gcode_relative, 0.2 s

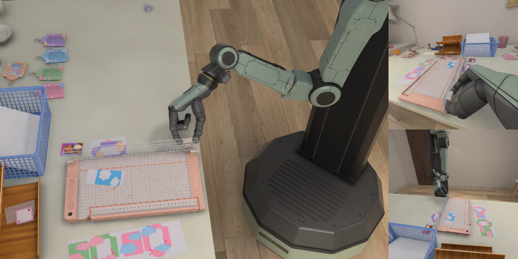R 522 -253 53, 45 46 -77, 72 -70 0, 12, tips 20 35 149, 21 80 150, 8 52 89, -13 48 80. Camera 1242 338 1173, -51 -40 -76, -63 78 1

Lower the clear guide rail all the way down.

G91 G1 X0.0 Y0.0 Z0.0 A0.0 B0.0 C0.0 S9.4
M100 (index) -0.1 -2.2 -0.7
M100 (middle) 0.1 0.5 -2.5
M100 (ring) 0.0 0.0 -2.2
